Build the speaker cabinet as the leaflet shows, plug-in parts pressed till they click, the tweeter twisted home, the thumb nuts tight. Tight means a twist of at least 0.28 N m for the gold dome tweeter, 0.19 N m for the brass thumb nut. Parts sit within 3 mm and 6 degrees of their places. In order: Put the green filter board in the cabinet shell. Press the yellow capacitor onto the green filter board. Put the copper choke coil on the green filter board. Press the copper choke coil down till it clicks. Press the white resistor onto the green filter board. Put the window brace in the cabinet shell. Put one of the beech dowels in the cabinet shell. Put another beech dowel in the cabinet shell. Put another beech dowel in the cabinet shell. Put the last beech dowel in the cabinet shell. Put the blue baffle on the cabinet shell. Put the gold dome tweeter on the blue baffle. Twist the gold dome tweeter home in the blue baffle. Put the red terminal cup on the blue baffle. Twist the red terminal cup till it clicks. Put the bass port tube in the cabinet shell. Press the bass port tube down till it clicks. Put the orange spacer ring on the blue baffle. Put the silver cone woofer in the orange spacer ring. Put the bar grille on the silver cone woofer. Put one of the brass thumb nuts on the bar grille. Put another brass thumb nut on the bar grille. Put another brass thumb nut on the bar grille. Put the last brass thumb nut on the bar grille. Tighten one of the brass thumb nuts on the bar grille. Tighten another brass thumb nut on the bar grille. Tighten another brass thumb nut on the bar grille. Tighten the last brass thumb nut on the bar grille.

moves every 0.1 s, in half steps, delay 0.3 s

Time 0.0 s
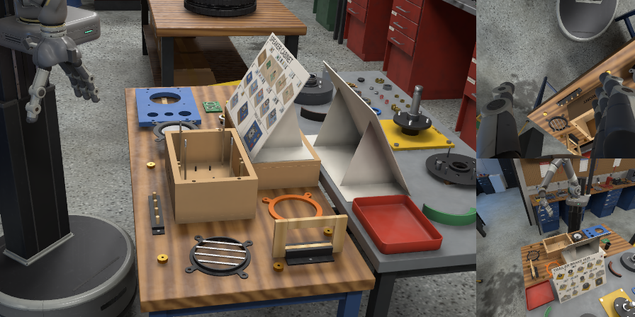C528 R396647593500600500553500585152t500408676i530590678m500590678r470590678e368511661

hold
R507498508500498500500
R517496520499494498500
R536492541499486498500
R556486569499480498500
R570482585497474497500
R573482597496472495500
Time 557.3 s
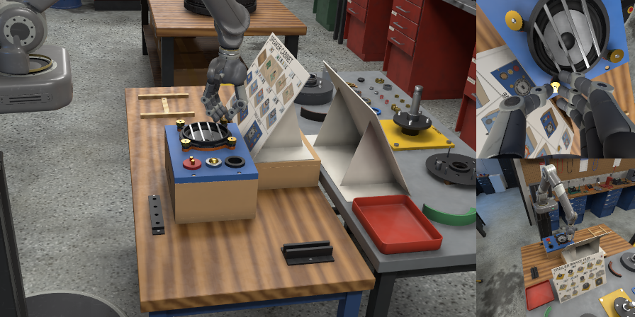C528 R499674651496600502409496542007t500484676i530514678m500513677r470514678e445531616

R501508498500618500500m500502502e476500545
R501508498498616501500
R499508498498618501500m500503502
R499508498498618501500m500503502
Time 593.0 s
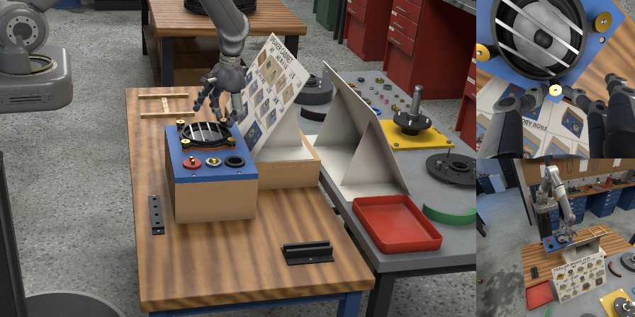C528 R499678651495600507435491575023t500476675i530599675m500522678r470594677e445533620

Rt500500501i500512492m500502501r500515492
R500500500500500500500t500499501i500519488r500522487
Ri500520487r500523486
Rt500502501i500516487m500496500r500519486
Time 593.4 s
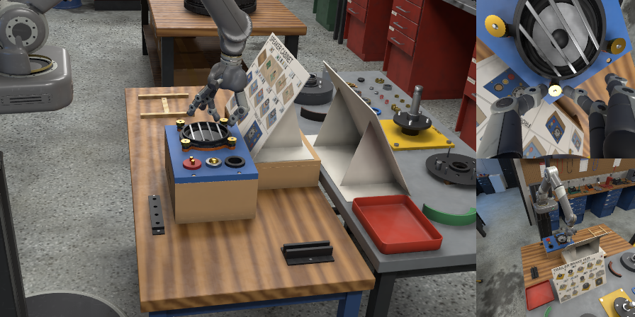C528 R499678651492600504412492548027t500473675i530599675m500524677r470595677e446534619

Rt500504501m500495500
Rm500495500
Rt500505500m500495500
Rt500501500m500499500
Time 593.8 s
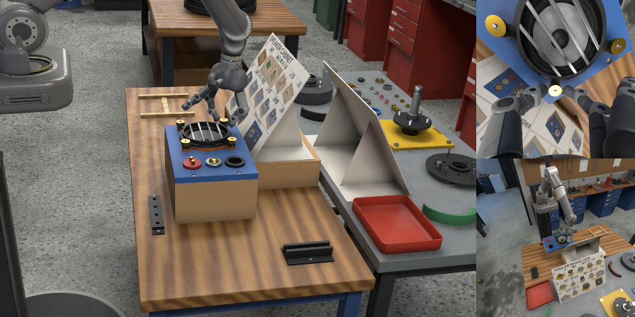C528 R499678651492600504413491548027t500473676i530620662m500524678r470621660e447534619

Rt500514495i500504497m500480492r500501499
Rt500527488i500501500m500461479r500497502
Rt500536480i500496503m500449466r500493505
R500500500500502500500i500491507r500492506
R500500500500514500500t500535481i500491507m500449466r500494504
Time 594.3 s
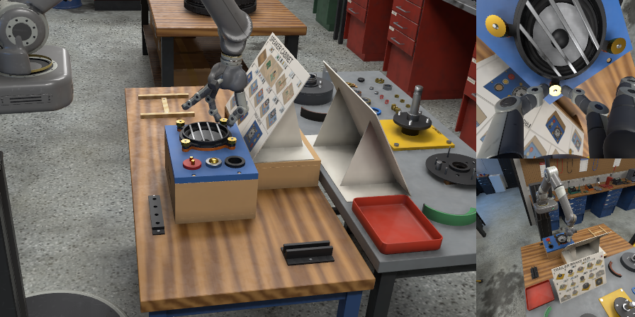C528 R499678651492600504413492548019t500477676i530620661m500519678r470622660e447534619

R498498501500526500500i500495503r500498502
R498498501500530500500i500498501
R498498501500530500500
R498498501500520500500i500495503m500449467r500500499
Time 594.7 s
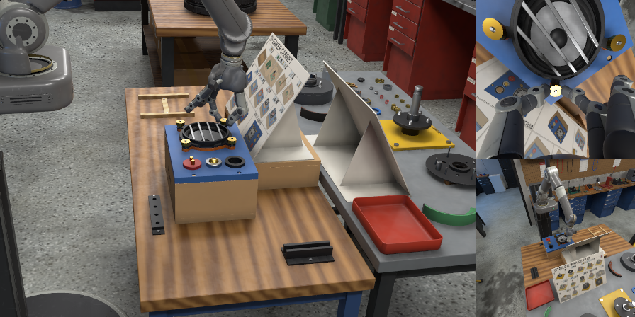C528 R499678651493600504416492554017t500479675i530610669m500519677r470607671e447534619

Ri500494504r500498501
Ri500494504r500496502
Rr500493504
Rt500527488i500499500m500459478r500496502
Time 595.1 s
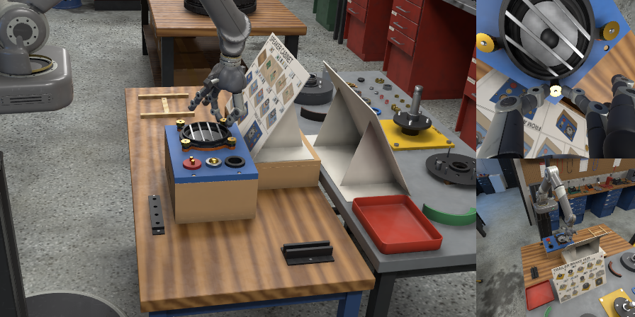C528 R499678651494600505426492566017t500479675i530607671m500519677r470608670e446533620

Rt500509497i500501499m500485495r500501500
R501496502t500499500i500502499m500501500r500505497
Rt500498500i500502499m500502500
R501496502t500498499m500503499
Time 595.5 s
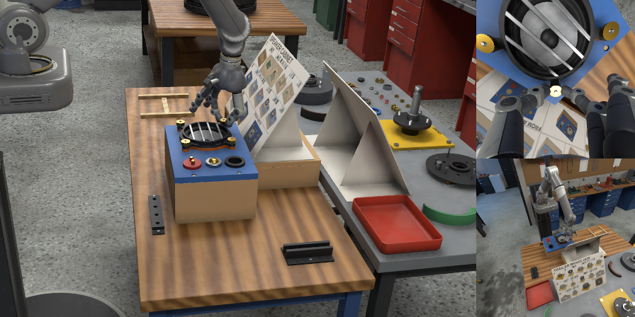C528 R499678651494600505426492567017t500479675i530602674m500519678r470602673e446533620

R498484501t500497499m500503499
R498470501
R500466500
R499472498t500499501i500510493m500502501r500508494
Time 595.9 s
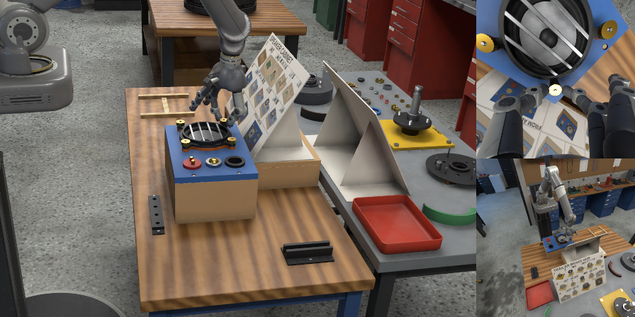C528 R499677651494600505426492567024t500475675i530604672m500522678r470607670e445533620

R501484498t500499501i500513491r500512491
Rt500499501i500516488r500513490
R500500500i500512491m500501500r500510492
Ri500508493r500507495
